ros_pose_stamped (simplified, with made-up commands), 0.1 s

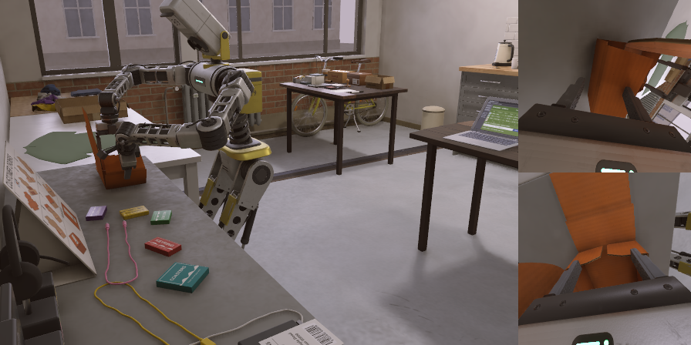R 438 -176 83, 2 0 -100, -100 3 -2, 90. L 446 93 87, -2 -69 -73, -2 -73 69, 70. Base. Camera 713 1693 563, -43 -85 -31, -89 46 -2
right_pose: {position: {x: 0.4379, y: -0.1756, z: 0.0833}, orientation: {x: -0.697, y: 0.717, z: -0.004, w: 0.008}}
right_gripper: {position: 0.0897}
left_pose: {position: {x: 0.4457, y: 0.0934, z: 0.0871}, orientation: {x: 0.929, y: -0.012, z: -0.004, w: 0.369}}
left_gripper: {position: 0.0696}
base: {forward: 0.0000, left: 0.0000, turn_left: 0.000}

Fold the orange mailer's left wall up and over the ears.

right_pose: {position: {x: 0.4355, y: -0.1761, z: 0.0665}, orientation: {x: -0.697, y: 0.717, z: -0.001, w: 0.002}}
right_gripper: {position: 0.0904}
left_pose: {position: {x: 0.4467, y: 0.0654, z: 0.0767}, orientation: {x: 0.935, y: -0.012, z: 0.001, w: 0.355}}
left_gripper: {position: 0.0695}
base: {forward: 0.0000, left: 0.0002, turn_left: 0.000}
